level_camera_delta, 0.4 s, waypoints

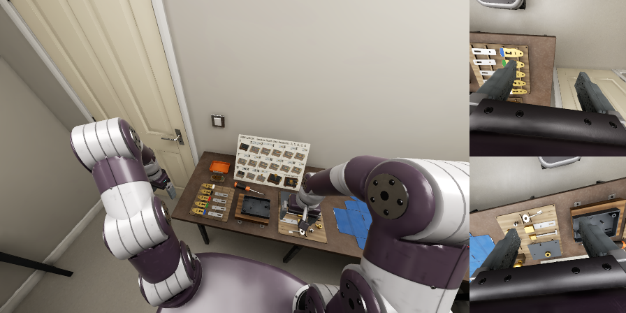R 237 596 263, 0 100 0, -97 0 23, 94. L -324 617 393, 0 100 0, -94 0 33, 94. Base. Camera 1745, 0 70 71, 100 0 0

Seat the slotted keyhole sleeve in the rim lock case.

R582573523501510500460 L565537535500562500444 B500500500
